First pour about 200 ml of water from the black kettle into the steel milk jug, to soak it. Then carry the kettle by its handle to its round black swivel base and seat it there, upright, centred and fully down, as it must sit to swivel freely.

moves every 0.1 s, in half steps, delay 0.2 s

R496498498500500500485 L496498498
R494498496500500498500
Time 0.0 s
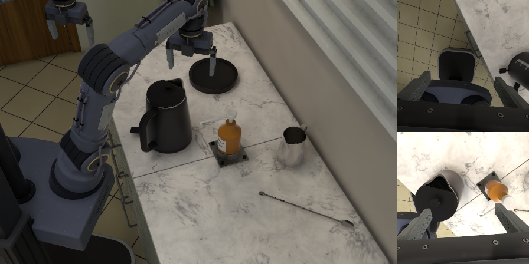C548 R498737525500600500597500475110e449681463 L407737559500600500597500475110e338681521

R490500492498500496464 L498498498
R480504486496502492500
R470508480496502486460
R458510472494502480468
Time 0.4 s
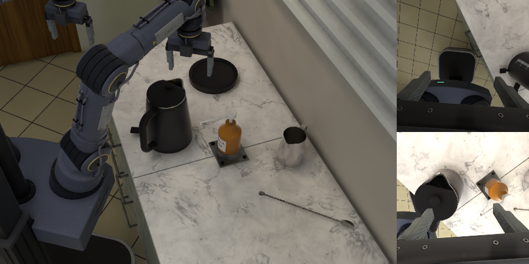C548 R497737524502600499597498475096e449681462 L407737559500600500597500475110e338681521

R448512465490504476482
R442514459488504474500
R440514457488504472500
R438512453488504472500
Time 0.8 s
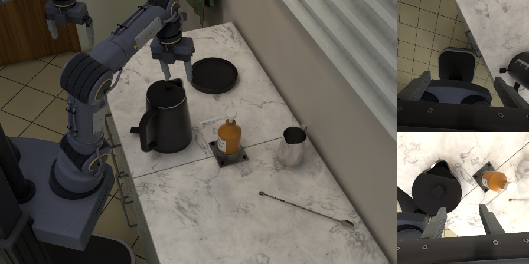C548 R488740518517598492595482473056e441681455 L407737559500600500597500475110e338681521

R436512449488504472500
R434510449488504472500
R432510449488504472500
R434508453488504474500
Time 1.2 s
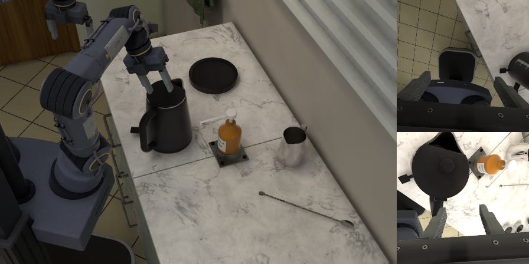C548 R474743508537591483588460474056e432682444 L407737559500600500597500475110e338681521

R436508457488504474500
R438508463488506474500e478504490
R440508467488506474500
R442506475488504474500
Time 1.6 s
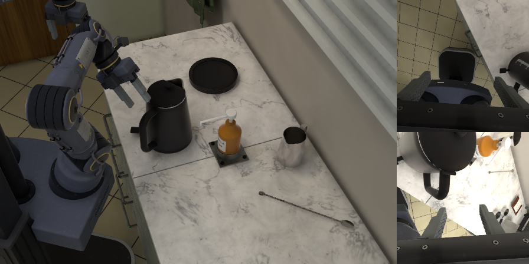C548 R460745498555580474576440476056e425685437 L407737559500600500597500475110e338681521

R448508483488504474500e486486534
R454510494488506474500e460482548
R462512504488506474500e441482563
R472516516488506474500
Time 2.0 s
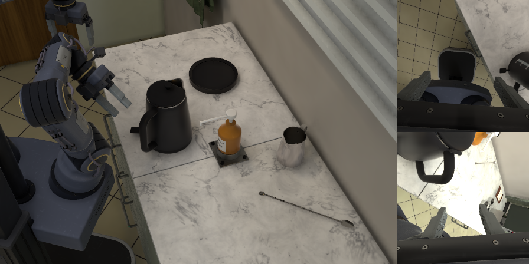C548 R449747494569564466561423480056e421684440 L407736559500600500597500475110e338681521

R484520524488504474500
R494524536488504474500
R504528544488504474500e409514609
R516532550490504474500e435516625
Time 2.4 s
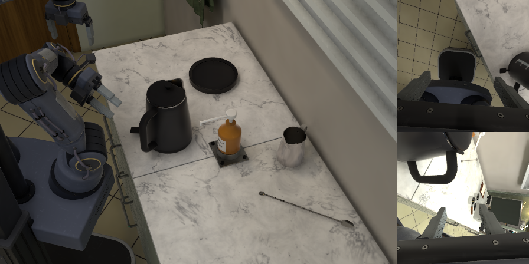C548 R445751498579544458542411486056e405681455 L407737559500600500597500475110e338681521

R527536556490504474500e433532631
R526532552490502478500e433544617
R524528546492502482500e445548599
R520520532496502488500e467538568
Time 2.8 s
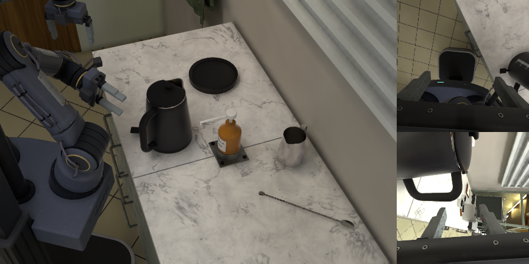C548 R449758509584524452524403493056e387686481 L407737559500600500597500475110e338681521

R514514520498500492500e482528546
R508506508498500496500
R502502502
hold
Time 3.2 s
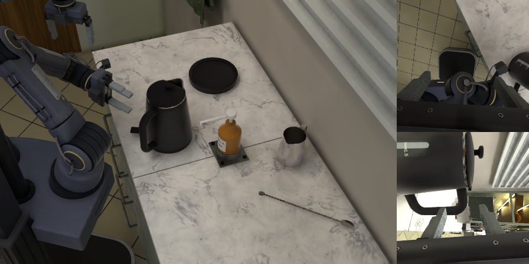C548 R452762516585514450515401497056e379695498 L407737559500600500597500475110e338681521

hold
hold
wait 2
R500496496
hold
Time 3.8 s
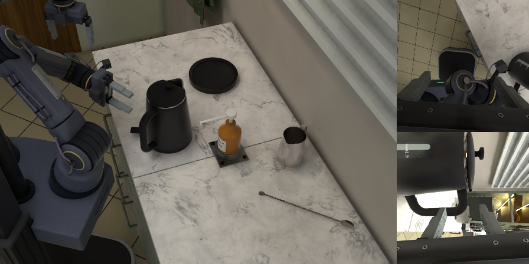C548 R452762516585514450515401497056e378695499 L407737559500600500597500475110e338681521

R500498496
hold
hold
R508502492
R520504486
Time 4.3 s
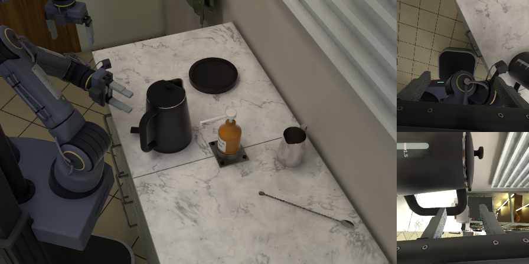C548 R453762516585514450515401497056e379695498 L407737559500600500597500475110e338681521

R534506480
R544506476
R546506474e516496512
R544506472e518496514
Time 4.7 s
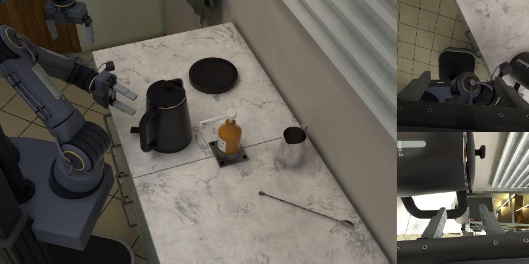C548 R457762513585514450515401497056e379695499 L407737559500600500597500475110e338681521

R542506474e514496514
R538506476e512498516
R528504482e508500512
R518502486e506500510
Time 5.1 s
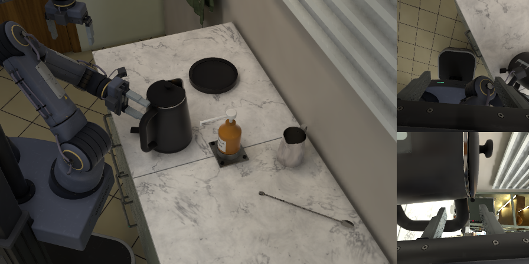C548 R466764508585514450515401497056e383694502 L407736559500600500597500475110e338681521

R508500492e502500504
R502500496e500500502
hold
R498500498500500500460
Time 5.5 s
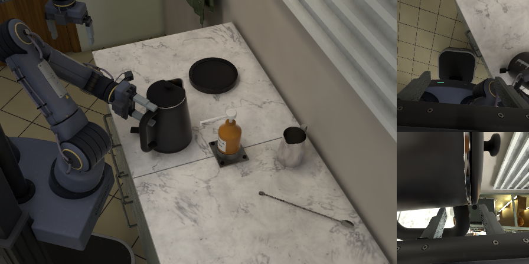C548 R471765505585514450515401497056e384694504 L407737559500600500597500475110e338681521

R498500498500500500460
R500498498500500500460
hold
R500498498502500500460
R498500498502500500465
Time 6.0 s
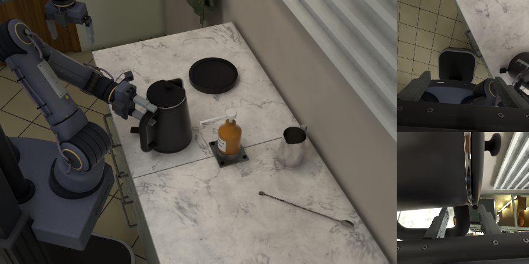C548 R471765505585514450515401497042e384694505 L407737559500600500597500475110e338681521

R498498498500500498500
hold
hold
hold
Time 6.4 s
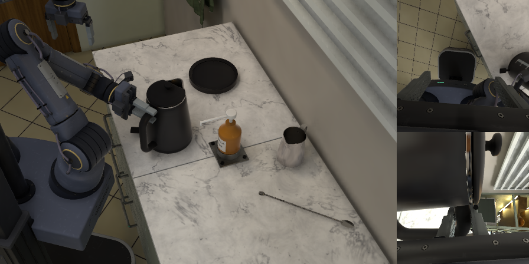C548 R471765505585514450515401497024e384694504 L407737559500600500597500475110e338681521

hold
hold
R500496500
hold
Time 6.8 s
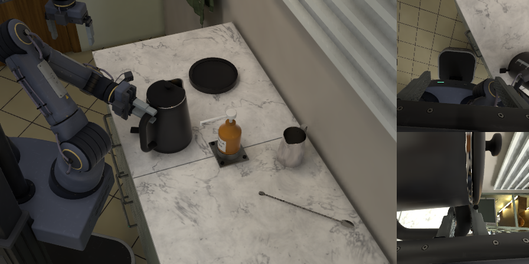C548 R471765505585514450515401497024e384694505 L407737559500600500597500475110e338681521

hold
hold
R500490498
R500484498
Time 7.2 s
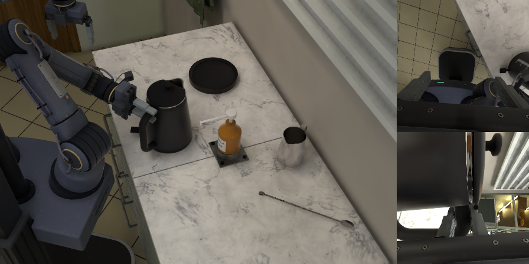C548 R471765505585514450515401497024e384695505 L407737559500600500597500475110e338681521

R498472498
R498460496
R498442494504500496500e517470444
R498430490500498496500e525466428
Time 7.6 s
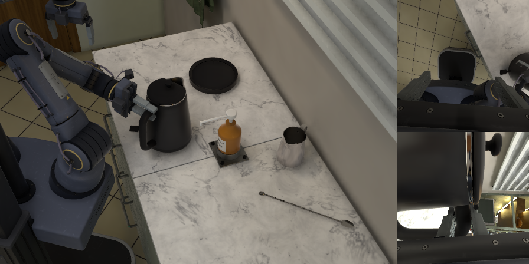C548 R471763505585515449517401499024e385693502 L407737559500600500597500475110e338681521

R498420484498498498500
R500416478498498498500
R502414472496498500500
R502412466494498500500
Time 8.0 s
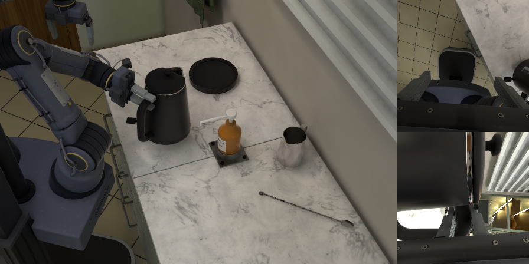C548 R471748503585515450519402502024e391685486 L407737559500600500597500475110e338681521

R504414460492498500500
R508418456492498498500
R512422450492498500500
R517428444492496500500
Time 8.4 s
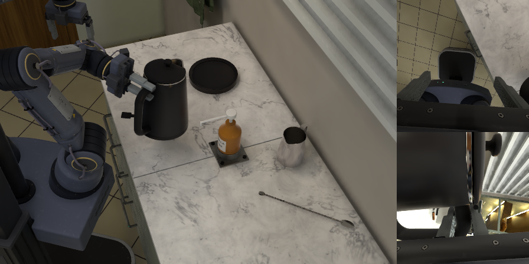C548 R472731495585515450523403510024e400681463 L407737559500600500597500475110e338681521

R525438440492496502500
R533448438492496502500
R543460440492496502500
R551472446490496502500
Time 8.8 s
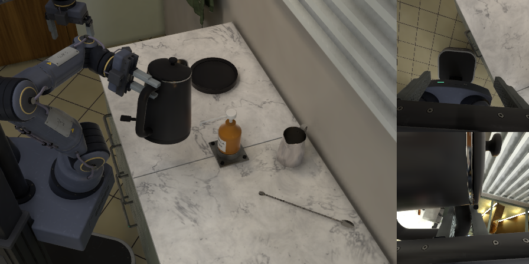C548 R477719485586515451527406519024e401686444 L407737559500600500597500475110e338681521

R564484451490496504500
R570494461490496504500
R574502471492496504500
R576510479492496506500
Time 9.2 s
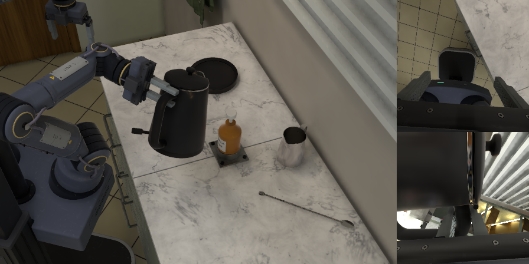C548 R491714471586513451531410530024e400691434 L407737559500600500597500475110e338681521

R580514487492496506500
R582518493492496506500
R582520497492496506500
R580522499492496506500
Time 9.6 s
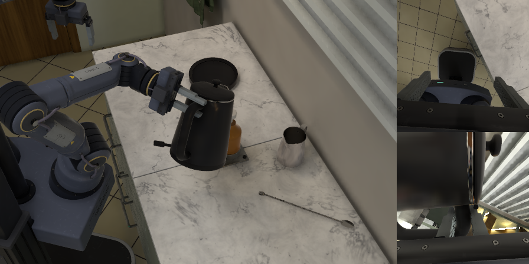C548 R508718467587513452534414538024e407687438 L407737559500600500597500475110e338681521

R582522499492496506500
R584526499492496506500
R582526497490498506500
R580528495490498506500
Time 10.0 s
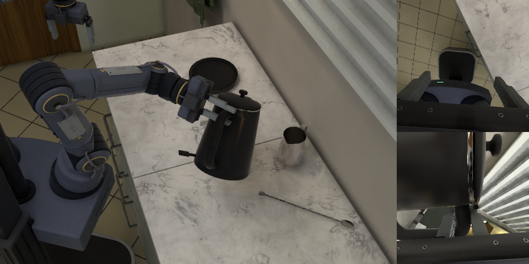C548 R525724466587514453537418544024e420681447 L407737559500600500597500475110e338681521

R576528493492496506500
R576528489492496506500
R572526485490498506500
R568526483490498506500
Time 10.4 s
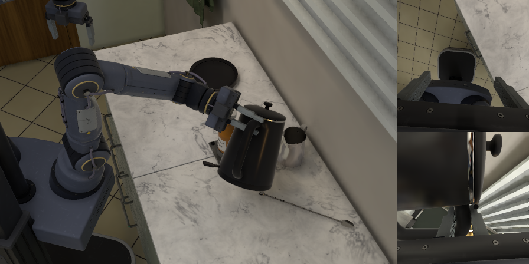C548 R545733465587514454539424551024e437679457 L407737559500600500597500475110e338681521

R556522485492498504500
R542514486494498504500
R528506488
R516500492498500502500
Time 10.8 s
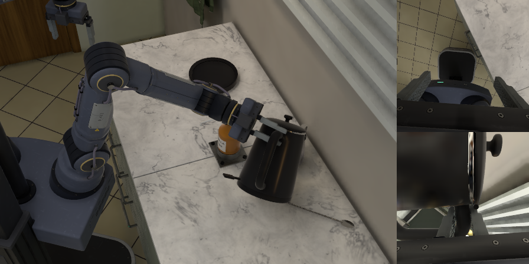C548 R559740462588514454541429557024e450681465 L407737559500600500597500475110e338681521

hold
R498492496
R496490498498500498500
hold
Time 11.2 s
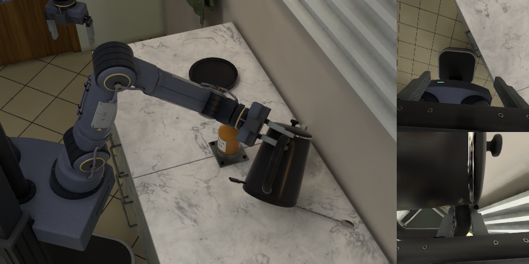C548 R563742461588515454542430558024e454683467 L407737559500600500597500475110e338681521

hold
hold
hold
R494490498
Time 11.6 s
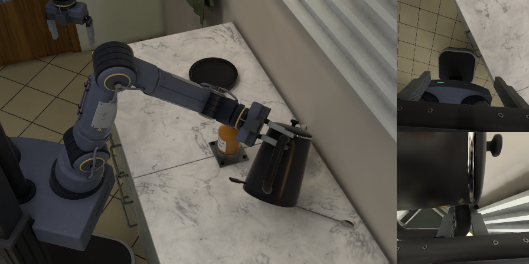C548 R563742461588515454542430558024e455683467 L407737559500600500597500475110e338681521

R494490496
hold
hold
hold
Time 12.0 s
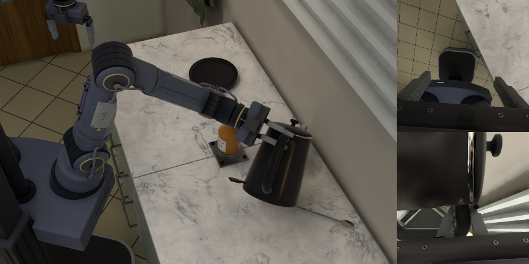C548 R563741460588514454542430558024e454682467 L407737559500600500597500475110e338681521

hold
hold
hold
hold
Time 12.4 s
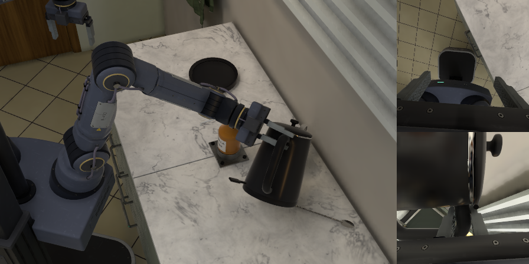C548 R563741460588514454542430558024e454683467 L407737559500600500597500475110e338681521

hold
R498494504494500500500
R500494510490498502500
R506494520486498506500
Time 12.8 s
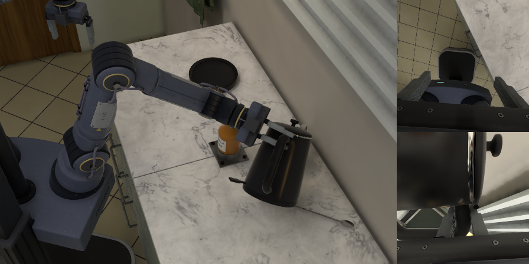C548 R563741460588514454542431558024e454683467 L407737559500600500597500475110e338681521

R510492528482498508500
R512492538476498510500
R514492544472496510500
R516488544470498510500
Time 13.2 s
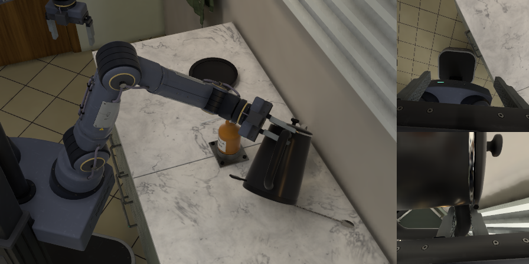C548 R565742465587514453545440566024e457683468 L407737559500600500597500475110e338681521

R516486540470498510500
R514486536470498510500
R510484534472498510500
R508484528474500510500
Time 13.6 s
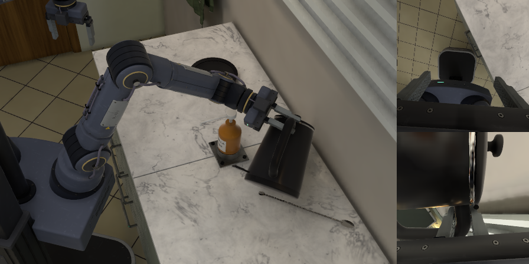C548 R569741474587513452549456575024e462686472 L407737559500600500597500475110e338681521

R508484526474500510500
R508486520476498508500
R506486518478498506500
R504486516478500506500
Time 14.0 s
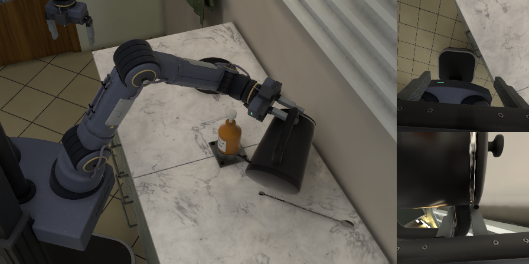C548 R572739481586512450552474582024e466688475 L407737559500600500597500475110e338681521

R504486518478500508500
R504488518478498508500e516510506
R504486516480500508500
R504486514480500508500
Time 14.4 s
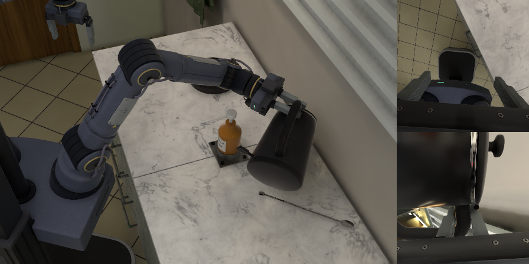C548 R574738486585510449552486584024e468689478 L407737559500600500597500475110e338681521

R504488514482500506500
R502490510484500504500
R500490504488500504500
R496492500490498504500
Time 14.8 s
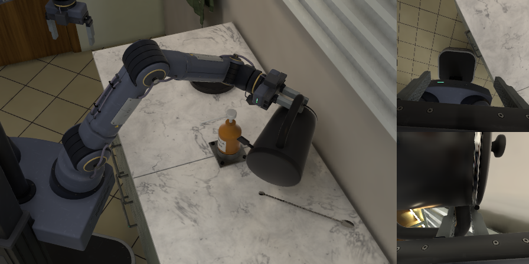C548 R575737489585508448553496585024e471691479 L407737559500600500597500475110e338681521

hold
R496492498
R496492498492502504500
hold
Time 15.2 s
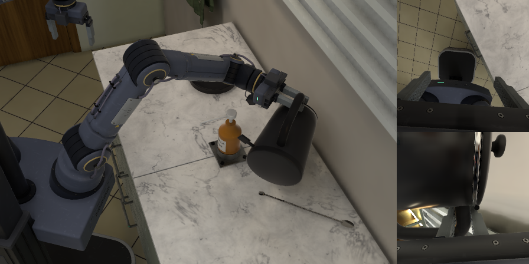C548 R576736489585508448552498585024e471691480 L407737559500600500597500475110e338681521

R496494500492500502500
hold
hold
hold
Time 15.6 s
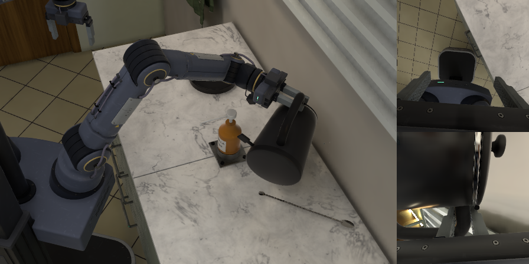C548 R576736490585508448553498585024e471691480 L407737559500600500597500475110e338681521

hold
hold
hold
hold
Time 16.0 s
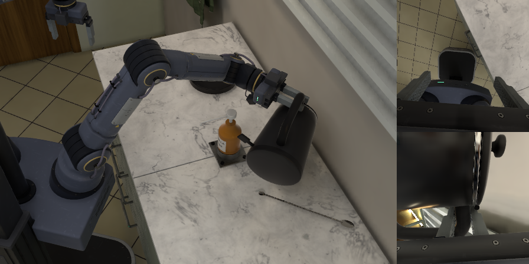C548 R576736490585508448553498585024e471691480 L407737559500600500597500475110e338681521

hold
hold
hold
hold
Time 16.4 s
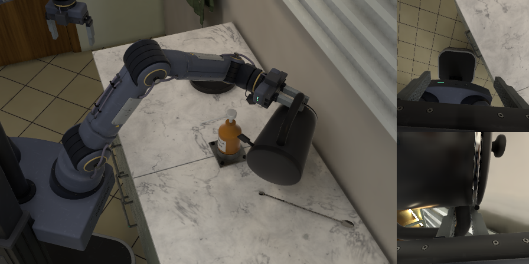C548 R576736490585508448553498585024e471691480 L407737559500600500597500475110e338681521

hold
hold
hold
hold
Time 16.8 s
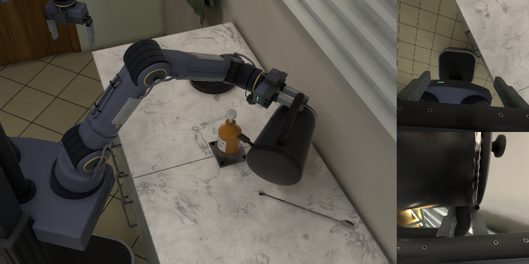C548 R576736490585508448553498585024e471691480 L407737559500600500597500475110e338681521

hold
hold
hold
hold
